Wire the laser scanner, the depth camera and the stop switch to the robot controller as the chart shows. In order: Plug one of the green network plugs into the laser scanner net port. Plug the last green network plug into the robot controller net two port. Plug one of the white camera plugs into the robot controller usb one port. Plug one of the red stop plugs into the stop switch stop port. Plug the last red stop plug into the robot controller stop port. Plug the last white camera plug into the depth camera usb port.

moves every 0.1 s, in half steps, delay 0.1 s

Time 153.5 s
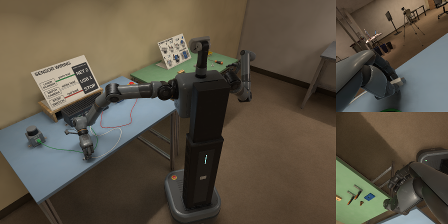C537 R629710692418527550517596476026t517525624i525568625m506568625r487541566e640720600 L371761491506593465442532575010t517468624i525441625m506441625r487460566e420664523

Lt503472488i498518494m500512493r500500497
Lt505461480i498522491m500517490
L499504498r500500497
L501506497i498522490r500500497
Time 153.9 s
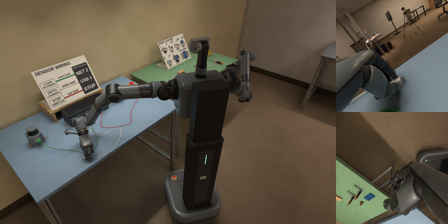C537 R629710692418527550517596476026t517525624i525568625m506568625r487541566e640720600 L371761490506593465442532575006t517465623i524443625m506443624r487459564e420664523

Lm500517490
Lr500500497
hold
Lr500499497
L502500499
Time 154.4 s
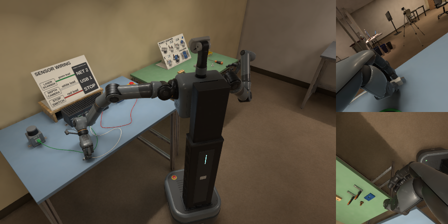C537 R629710692418527550517596476026t517525624i525568625m506568625r487541566e640720600 L371761490506593465442532575006t517465623i524443625m506443624r487459559e420665523

L502492499
L499480498r500499498
L500466500t505469486i498519492m500514493
L503456501t504474488i499516493m500512494r500499499
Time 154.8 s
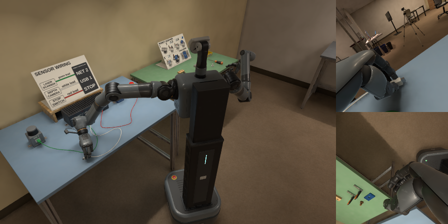C537 R628710692418527550517596476026t517525624i525568625m506568625r487541566e640720600 L371759490506593465442532575006t517465623i524443625m506443624r487458557e421663523

L501450502
L500454500
L499464498
L500480500
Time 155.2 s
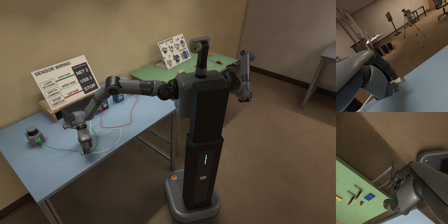C537 R629710692418527550517596476026t517525624i525568625m506568625r487541566e640720600 L371749490506593465442532575006t516466623i524444625m506443624r486457556e422654525

hold
hold
hold
L504494514508504498500
L512488532514508498500
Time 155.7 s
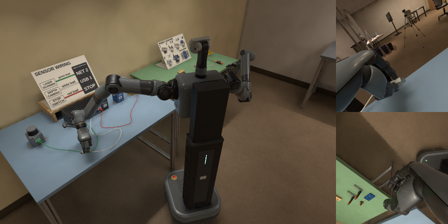C537 R629710692418527550517596476026t517525624i525568625m506568625r487541566e640720600 L371747490506593465442532575006t516466623i524444625m506443624r486457556e422652525

L520482554523512498500t505471487i499517493
L527480573530516497500t505467485i498519492m500514493
L531482583534518498500t506464482i498520491m500516492
L533488586534518498500t506463481i498522490m500516491
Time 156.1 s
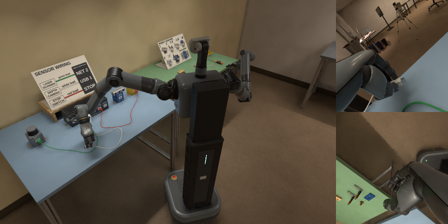C537 R629710692418527550517596476026t517525624i525568625m506568625r487541566e640720600 L375744502505598480449520584006t516466623i524444625m506443624r486457556e426640529

L532490589533518496500
L531492591535518495500
L533494591536518497500
L533496591534518498500
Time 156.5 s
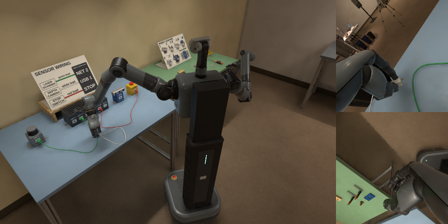C537 R629710692418527550517596476026t517525624i525568625m506568625r487541566e640720600 L382742522506600504462498592006t516466623i524444625m506443624r486457556e432629533

L533498591533516496500
L532498593535516495500
L530500594536518497500t508462480
L532502593534518498500
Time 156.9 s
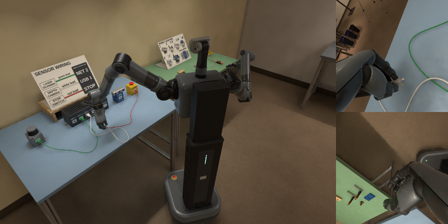C537 R629710692418527550517596476026t517525624i525568625m506568625r487541566e640720600 L389741543510595528473475593006t516466623i524445625m506443624r486457556e436623531

L532502593534518498500
L531502596534518498500
L530504594534518498500
L530506594534518498500
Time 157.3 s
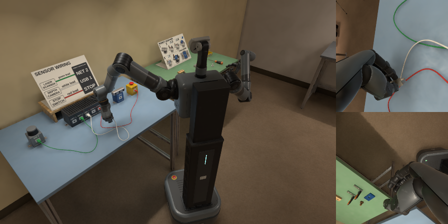C537 R629710692418527550517596476026t517525624i525568625m506568625r487541566e640720600 L396741564516585549485453587006t516466623i524445625m506443624r486457556e438622529

L529508592533518496500
L529508592535518495500
L527508593536518497500
L525510594535518499500
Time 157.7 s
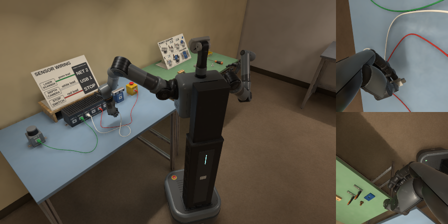C537 R629710692418527550517596476026t517525624i525568625m506568625r487541566e640720600 L403742585526570566495432574006t516466623i524444625m506443624r486457556e434626527

L525510592534518498500
L525512592534518498500
L522514591534516498500
L520516588534516498500
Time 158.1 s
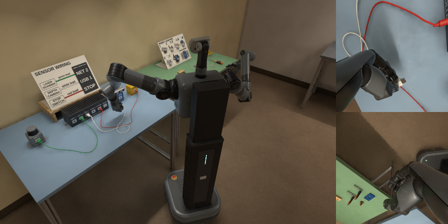C537 R629710692418527550517596476026t517525624i525568625m506568625r487541566e640720600 L409744606537551577503416554006t516466623i524444625m506443624r486457556e428635527

L517520585534518498500
L512522580532516498500
L508520565528512498500
L504516542520510500500
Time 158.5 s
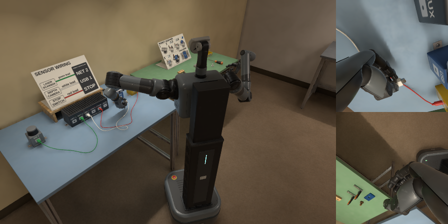C537 R629710692418527550517596476026t517525624i525568625m506568625r487541566e640720600 L413747625548530582506405531006t516466623i524444625m506443624r486457556e422649530

L502510519511506499500
Lt508465482i498520490m500514492
L499500498t507471488i499517493m500511495
Lt507473489i499516493m500510496
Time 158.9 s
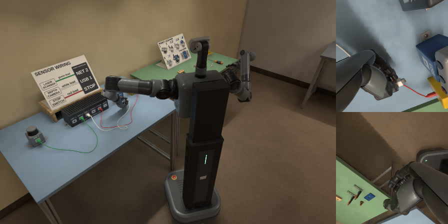C537 R629710692418527550517596476026t517525624i525568625m506568625r487541566e640720600 L414749631553522582507403522006t516466623i524444625m506443624r486457556e420656532

hold
Lt506472488m500510495
hold
L496504502
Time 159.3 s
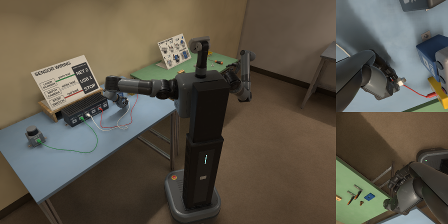C537 R629710692418527550517596476026t517525624i525568625m506568625r487541566e640720600 L414749631552522582507403522006t518466623i524444625m506444624r486457556e420656532

L491510509
L484516518502500499500
L475522527503500501500
L469522529503500503500
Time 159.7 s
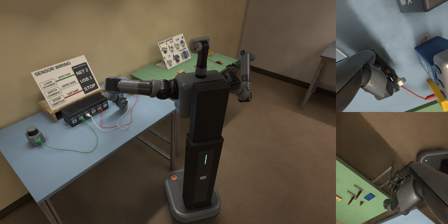C537 R629710692418527550517596476026t517525624i525568625m506568625r487541566e640720600 L412751633552522582507403521006t518466623i524444625m506444624r486457556e419659534

L467518533t505470487i499518492
L469510529503498501500t504472488i499517492m500509496
L477504522t505470487i499518492m500510495
L486500513t505471487m500509495
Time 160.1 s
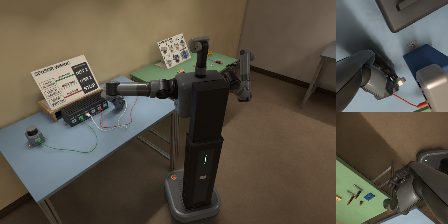C537 R629710692418527550517596476026t517525624i525568625m506568625r487541566e640720600 L405755639552521583508402519006t517466623i524444625m506444624r486457556e418668538

Lt505472488i499517492
Li499517493m500509496
hold
hold
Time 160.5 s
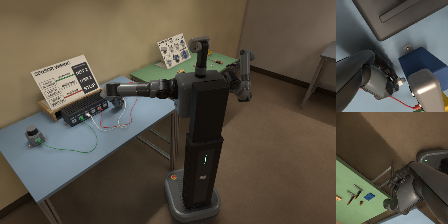C537 R629710692418527550517596476026t517525624i525568625m506568625r487541566e640720600 L404755641552520583508402519006t517466623i524444625m506444624r486457556e418669539

L499498503
L498498505
L496498506
L494500505
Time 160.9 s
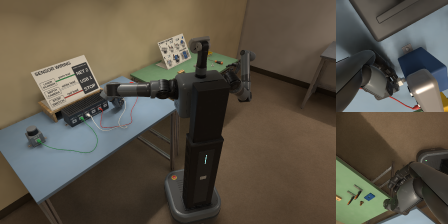C537 R629710692418527550517596476026t517525624i525568625m506568625r487541566e640720600 L403754642552520583508402519006t517466623i524444625m506443624r486457556e418670539

L494500505
L494500507
L493498508
L493498508t505469486i498519491m500511495
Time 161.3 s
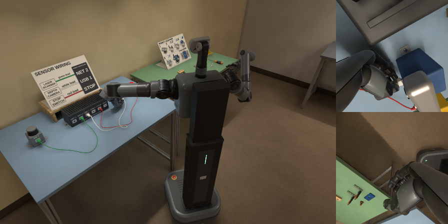C537 R629710692418527550517596476026t517525624i525568625m506568625r487541566e640720600 L402754642552520583508402519006t517466623i524444625m506443624r486457556e418671540

Lt506465483i498521490m500513493
L494500505503500501500t507462480i498523488m500515492
hold
hold
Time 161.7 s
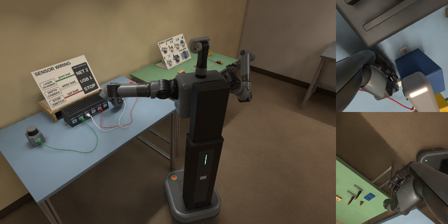C537 R629710692418527550517596476026t517525624i525568625m506568625r487541566e640720600 L402755643553520583508402519006t516466623i524445625m506443624r486457556e418672541

L491496509i498522489
L488496512
L485496516
L483496516
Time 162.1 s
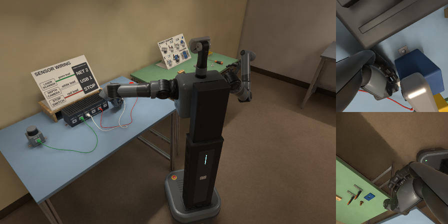C537 R629710692418527550517596476026t517525624i525568625m506568625r487541566e640720600 L401755643553520582508402519006t516466623i524444625m506443624r486457556e418672541

L487496515
hold
hold
R497500503
